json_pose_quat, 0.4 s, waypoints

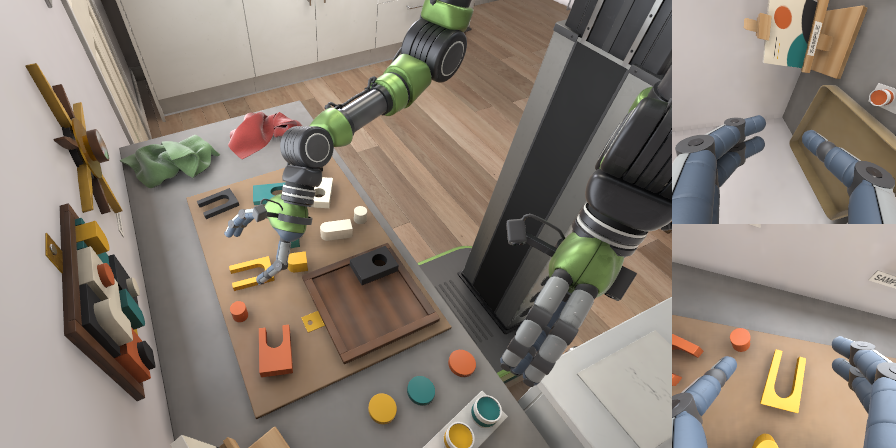R 656 -38 895, 73 -9 -68, 16 -94 30, 94, tips 0 -56 146, 12 55 147, -12 55 147. L 460 397 1126, 78 36 -51, -46 -21 -86, 36, tips 0 27 145, 12 -26 147, -12 -26 147. Base. Camera 700 478 1542, -27 -60 -76, -91 42 -1
{"right": {"position": [0.656, -0.038, 0.895], "rotation": [0.107, 0.908, 0.132, 0.384], "gripper": 0.094, "thumb": [0.000, -0.056, 0.146], "index": [0.012, 0.055, 0.147], "middle": [-0.012, 0.055, 0.147]}, "left": {"position": [0.460, 0.397, 1.126], "rotation": [0.418, -0.731, 0.468, -0.268], "gripper": 0.036, "thumb": [0.000, 0.027, 0.145], "index": [0.012, -0.026, 0.147], "middle": [-0.012, -0.026, 0.147]}, "base": [0.000, 0.000, 0.000]}

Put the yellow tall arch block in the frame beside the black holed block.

{"right": {"position": [0.656, -0.038, 0.851], "thumb": [0.000, -0.056, 0.145]}, "left": {"position": [0.459, 0.397, 1.083], "rotation": [0.419, -0.731, 0.468, -0.268], "index": [0.012, -0.026, 0.146], "middle": [-0.012, -0.026, 0.146]}}
